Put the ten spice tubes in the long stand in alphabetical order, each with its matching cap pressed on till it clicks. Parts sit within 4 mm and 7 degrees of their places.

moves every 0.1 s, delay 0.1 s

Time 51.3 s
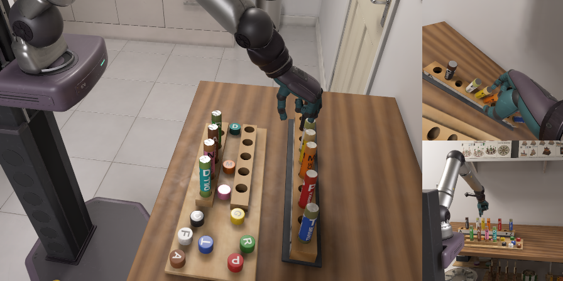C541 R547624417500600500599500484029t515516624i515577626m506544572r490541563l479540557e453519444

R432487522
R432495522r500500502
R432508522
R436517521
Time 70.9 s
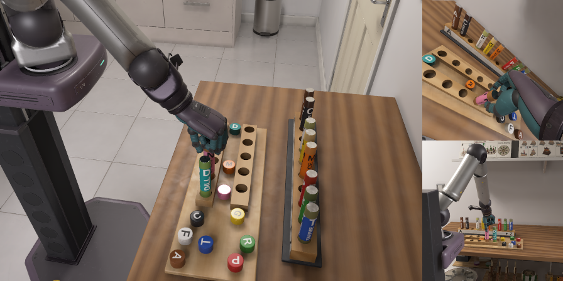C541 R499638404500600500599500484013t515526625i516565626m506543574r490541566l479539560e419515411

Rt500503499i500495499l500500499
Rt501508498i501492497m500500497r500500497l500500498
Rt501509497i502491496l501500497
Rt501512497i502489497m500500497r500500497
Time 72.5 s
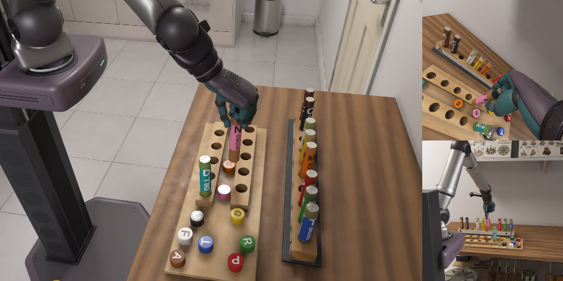C541 R517618404500600501599501484011t515528624i515563626m506545564r490541557l479541552e429508432

R541505487
R544511483500501499500
R551515480
R556518479500502499500
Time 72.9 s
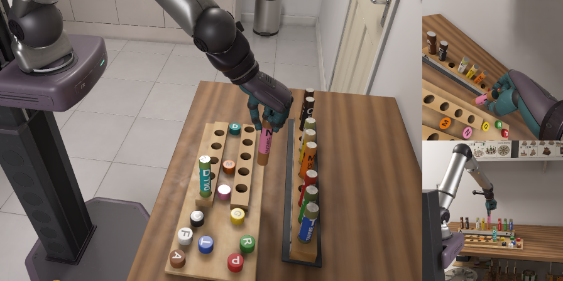C541 R533619400499600500599501483011t515528624i515563626m506545563r490542556l478542551e441515431

R552518481
R542516485e537534497
R527511490
R513506495
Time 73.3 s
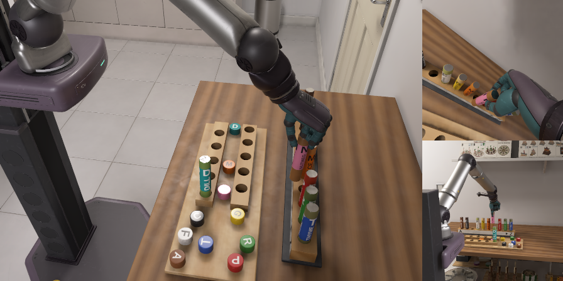C541 R550625393499600501598501481011t515528624i515563626m506545563r490542556l478542551e455527428

hold
hold
hold
R501499499
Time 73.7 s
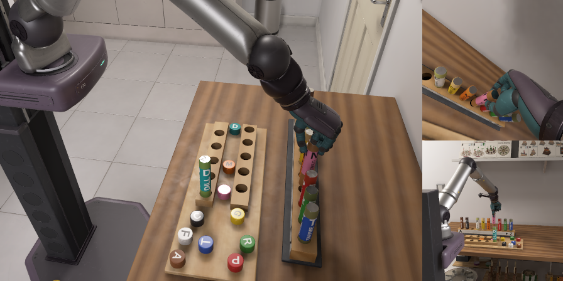C541 R554627392500600501598500481011t515528624i515563626m506545563r490542556l478542551e458530428

R502500498
R502505498
R500511500
R499517500
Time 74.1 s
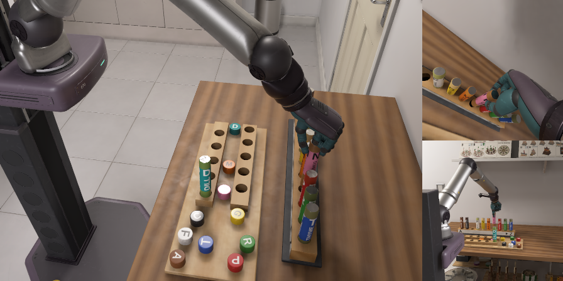C541 R555628392500600501598500481011t515528624i515563626m506545563r490542556l478542551e459531428

R498520500
R499524500
R499525500
R499519501
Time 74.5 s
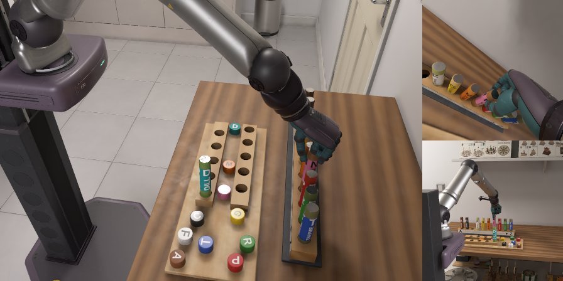C541 R555634392500600500598500481011t515528624i515563626m506545563r490542556l478542551e460534426

R499510500
hold
Rt500511497i502488496r500501500
hold
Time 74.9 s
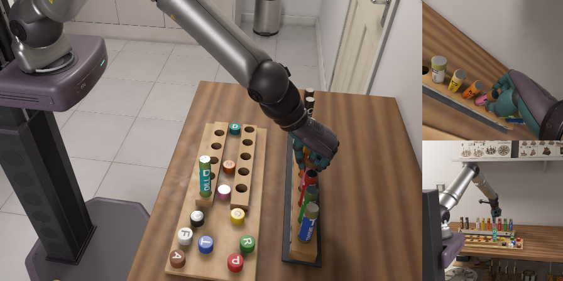C541 R555639392500600501598500481011t515528624i515563626m506545563r490542556l478542551e462536424

hold
R499498500t500506499i501494499
R499497500t501500500i500501500r500499500
R499496500t500498500i499503500
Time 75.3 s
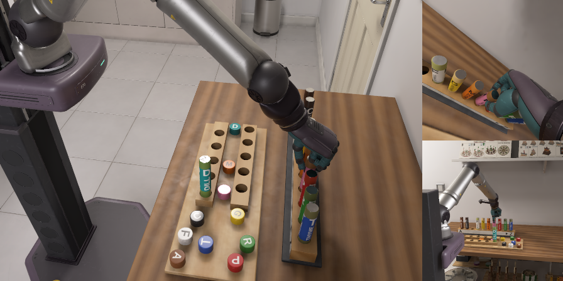C541 R555639392500600501598500481011t515528624i516562626m506545563r490543556l478542551e462536424

R499492500t500496500i499504500
R498481501t500490500i500512500m500500502r500499502l500499501
R497469501t500490500i500512500m500498507l501497503
R489465500t500494500m500500506r500499506l501498505
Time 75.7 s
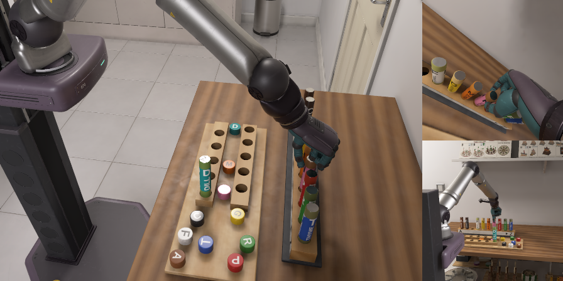C541 R555637392500600501598500481019t515523624i515568626m506545563r490542556l478541551e461535425

R478468499m500500506r500499504
R462473497500499500500m500500505l500500502
R449476497500498500500r500500502l500500502
R442478496i500499500m500499503
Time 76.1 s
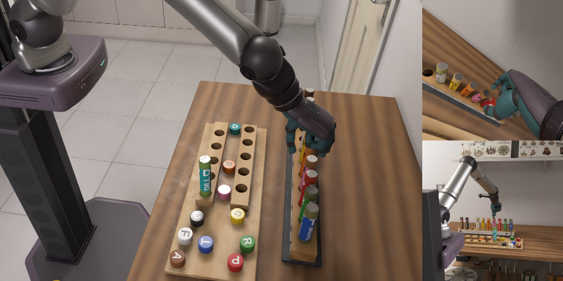C541 R549626391500600500598500481029t515517624i515577626m506544571r490540562l479539556e454527427

R440481497500498501500r500500502
R443485498500498501500r500500502l500500502
R445489499500497501500
R444496500r500500502
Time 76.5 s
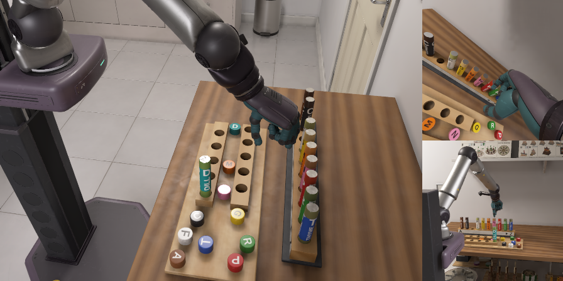C541 R530620390500600500599500483028t515517624i515577626m506543574r490540564l479539558e439516425

R441503500500498500500
R439512501500498500500
R442518503500498500500
R453522503
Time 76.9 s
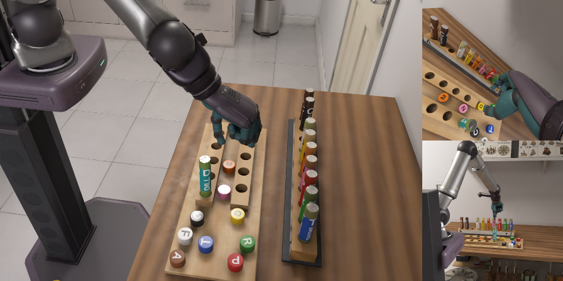C541 R511620390500600500599500486028t515517624i515577626m506543574r490540566l478539559e424510423

R466521503
R481515502501499501500
hold
R497502501500499500500
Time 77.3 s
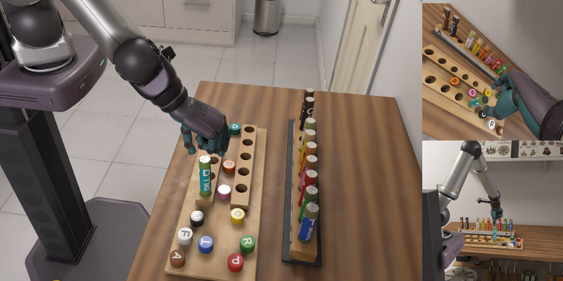C541 R498627390500600500599500487028t515517624i515577626m506543574r490540566l478539559e415511417

hold
hold
R499499500
R499506500t500505500i500494500
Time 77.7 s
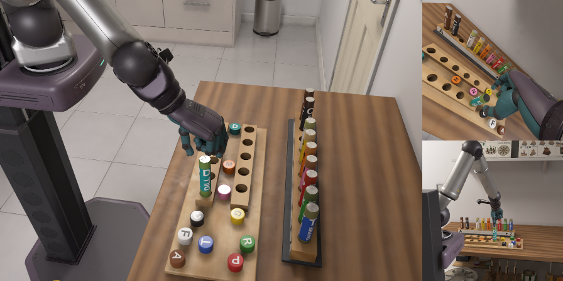C541 R497627391500600500599500488028t515517624i515577626m506543574r490540566l478539559e415511416

R499519500
R499528500t500505500i500493500
R499529500t500505500i500493500
R499521501t500504500i500493500
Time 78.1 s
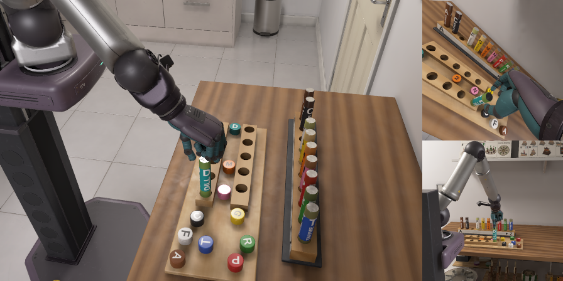C541 R497632390500600500599500488021t515521624i515571626m506543574r490540566l478539559e416514411

R499511501t500504500i500493500
R499504501t500505500i500493500
Rt500505500i501493500
Rt500502500i500496499
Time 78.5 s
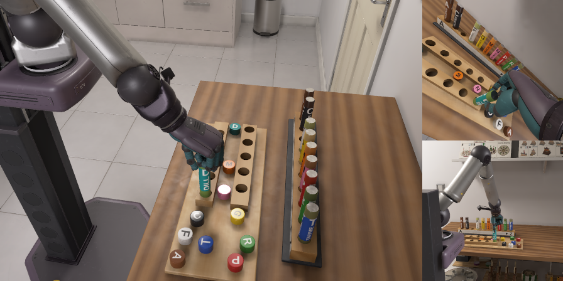C541 R497638391500600500599500488013t515526625i515563626m506543574r490540566l478539559e416518406

Rt501506498i501493497m500500499r500500499
Rt501510497i502489496m500500497r500500497l501500497
Rt501512497
Rm500500497r500500497
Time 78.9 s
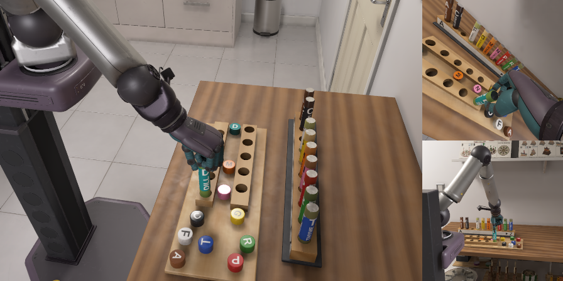C541 R497638391500600500599500488011t515526624i515561625m506544573r490540565l479539558e416518406

Rm500500497r500500497l501501498
R499498500i501489497m500500497l501501498
R499492500m500500497r499500497l500500498
R499485500m500500497r499500497l500500498
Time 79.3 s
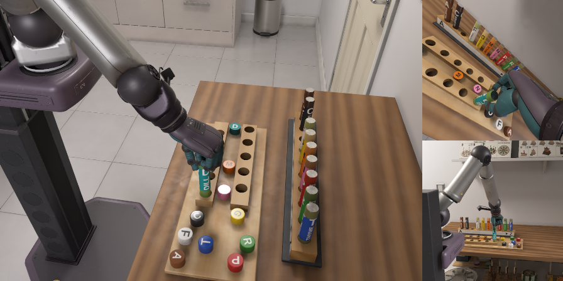C541 R497638390500600500599500488011t515527624i516561626m507544569r491540561l479540555e416518406

R499474501e502481528
R500466503m500500497r500501498l500501498e502478535
R507469509
R516476517m500500497r500501498
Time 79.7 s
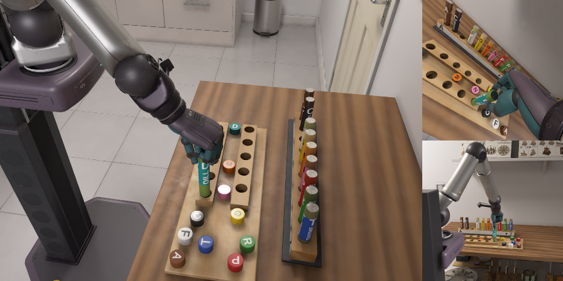C541 R497631390500600500599500488011t515527624i515561626m507544566r490540558l479540553e416513413

R528485530
R539488540500501500500m500501498r500501499l500501499
R545490547
R548490550
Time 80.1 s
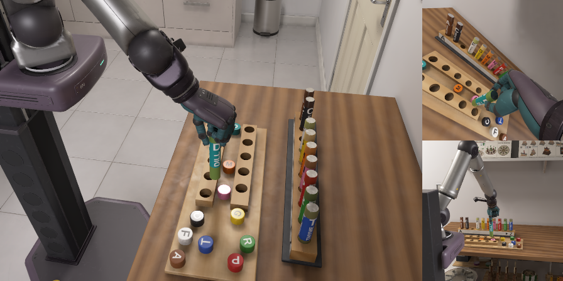C541 R505625398500600500599500488011t515527624i515561626m507544563r490541557l478541552e422509423

R548491550500501500500r500502499
R550492549
R553495546500501500500
R556499542
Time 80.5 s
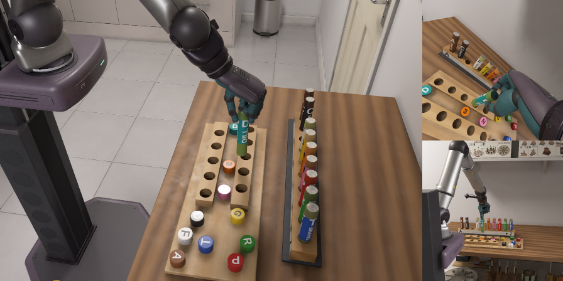C541 R522622415500600500599500486011t515527624i515561626m507545563r490543556l478542551e434509436

R559502536500501500500
R561505532
R562507528499501499500
R561509525499501499500
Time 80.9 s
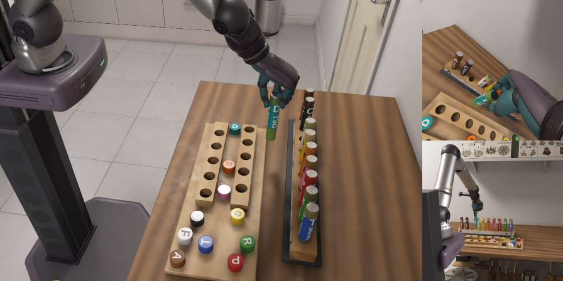C541 R541622428499600500599501485011t515527624i515561626m507545563r490543556l478542551e448515449

R551510520
R539510515
R522507508
hold
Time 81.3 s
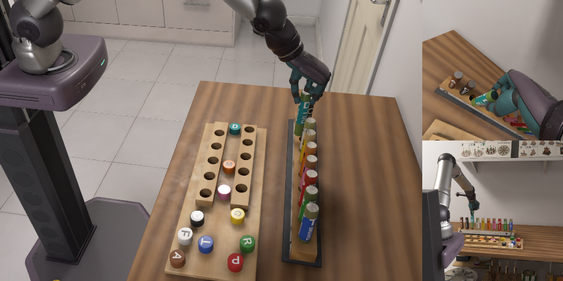C541 R560626435499600500599501485011t515527624i515561626m507545563r490543556l478542551e461525458

hold
hold
hold
hold
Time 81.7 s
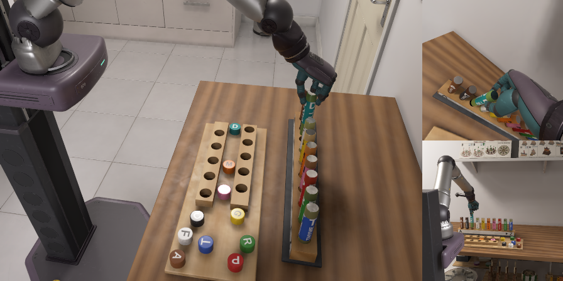C541 R562627436500600500599500485011t515527624i515561626m507545563r490543556l478542551e463527458

R499499499
hold
hold
R500505498
R500511498
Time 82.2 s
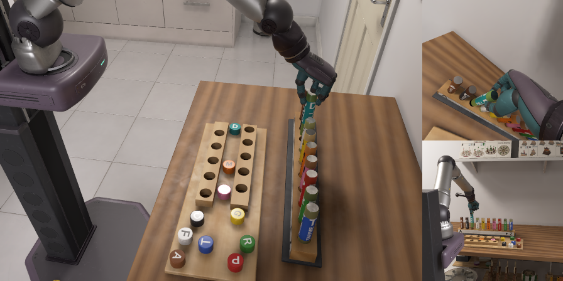C541 R562627436500600500599500485011t515527624i515561626m507545563r490543556l478542551e463527458

R500518498
R500521499t502511498
R499524500
R499525500
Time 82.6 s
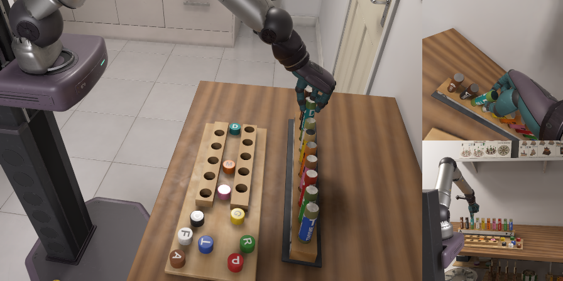C541 R563633436500600499599500485011t515527625i515561626m507545563r490543556l478542551e465530457

R499518500
R499510500
hold
R498500499
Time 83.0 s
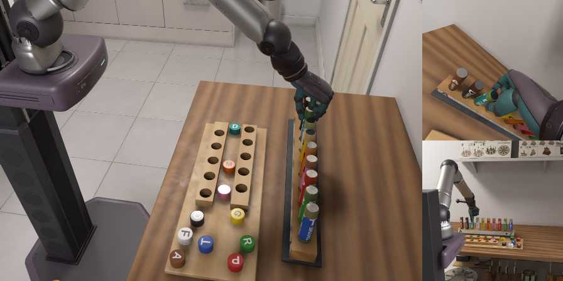C541 R563639436500600499599500485011t516527625i515561626m507545563r490543556l478542551e468533456

hold
hold
R499499499t501505499i501495499
R499498499t500499500i500499500
R499496499t500498500i500502500
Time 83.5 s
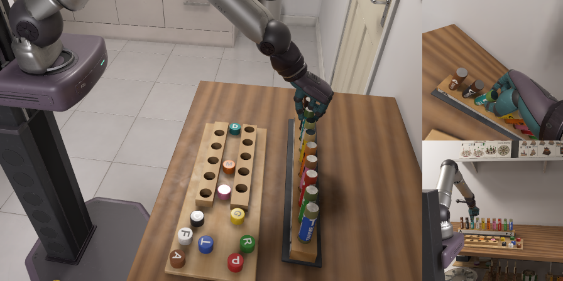C541 R563639436500600500599500485012t516526625i515562626m507545563r490543556l478542551e468533456

R499492500t500496500i500504500
R499481500t500491499i500513499m500500502r500499502l500499501
R497470499t500490499i500514499m500497504r500496504l501497503
R491469492t500495500m500500507r500499505l501498505e487484503
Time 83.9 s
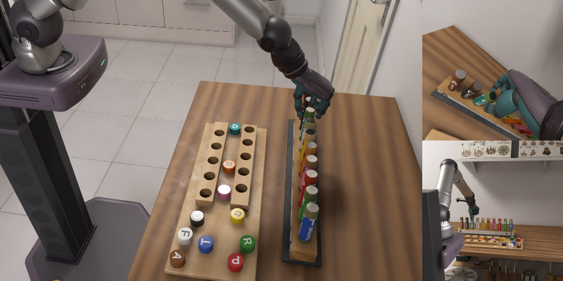C541 R563636436500600499599500485022t515520624i515570626m507545564r490543557l478541551e467532456

R483475483i500504500m500500506r500499503l500499503
R472485470501501500500m499500506r500500506l500500502
R463491459m499499505l500500502
R456495452r500499505
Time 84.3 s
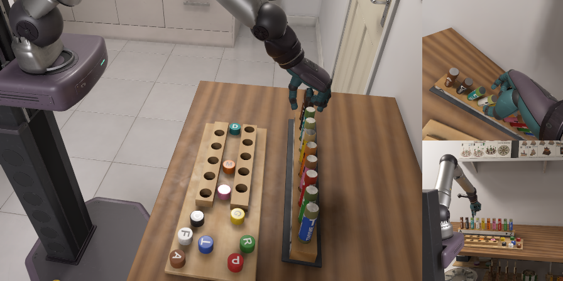C541 R557628430500600500599500484028t515517625i515577625m506543571r490541563l478539556e462526455

R453497450
R453499451l500500502
R453501451500501500500
R453503451
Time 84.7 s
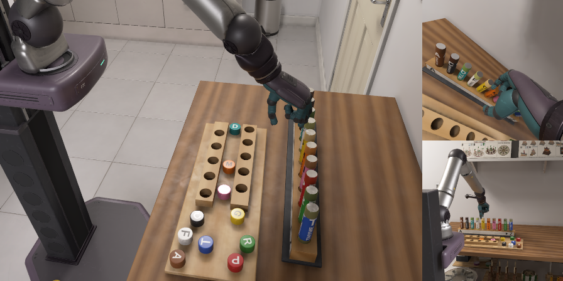C541 R542627413500600500599500484028t515517625i515577625m506543574r490540566l478539558e452519440

R453504451l501500501
R453506451
R454507452
R455511453500501500500
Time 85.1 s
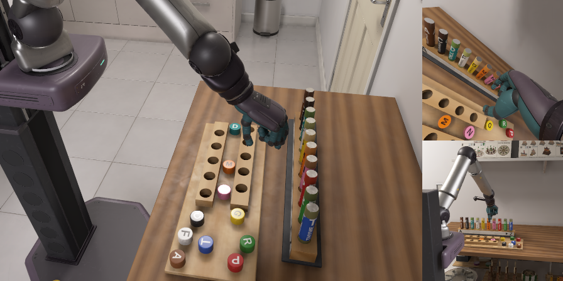C541 R527629397500600500599500483028t515517625i515577625m506543574r490540566l479539559e441517426

R457515455
R457520456
R457523456
R457525455e471518462
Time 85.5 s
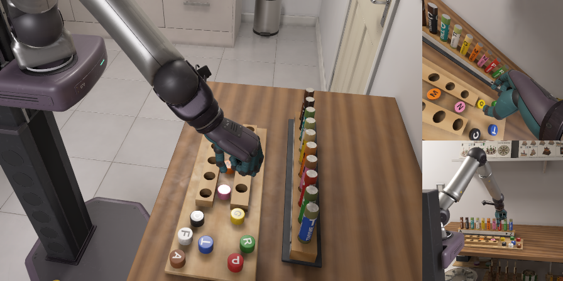C541 R513634381500600500598500482028t515517625i515577625m506543574r490540566l479539559e431519412

R456526455500501500500e472520464
R457526455e471521466
R457526456e469523466
R457527457
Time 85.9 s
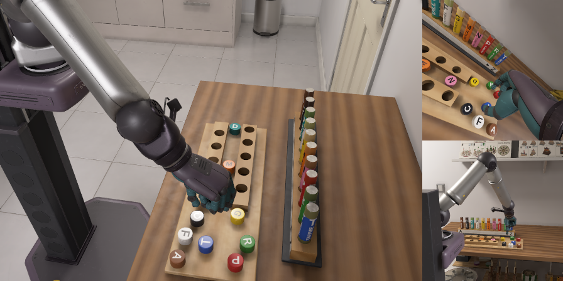C541 R499643366500600500598500481028t515517625i515577625m506543574r490540566l479539559e421525399

R459527459
R466525465
R474521474
R485514486
